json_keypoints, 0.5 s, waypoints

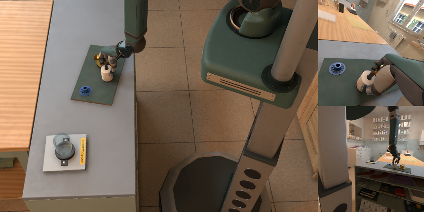R 579 -50 866, 12 22 -97, 89 -45 0, 26, tips 15 17 124, 15 72 125, 6 45 63. Base. Camera -23 890 2120, 21 -55 -81, -92 -39 2
{"arm": {"points": [564.8, -76.4, 982.2, 558.2, -39.1, 866.0, 599.1, -59.9, 866.1], "thumb": [14.8, 17.5, 124.1], "index": [14.8, 71.8, 125.4], "middle": [6.4, 44.8, 62.7]}, "base": [0.0, 0.0, 0.000]}

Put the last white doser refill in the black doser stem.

{"arm": {"points": [564.8, -76.4, 982.1, 554.5, -37.2, 866.0, 602.8, -61.6, 866.1], "thumb": [14.6, 13.4, 124.3], "index": [14.7, 80.7, 125.6], "middle": [6.4, 44.1, 69.1]}, "base": [0.1, 0.0, 0.000]}
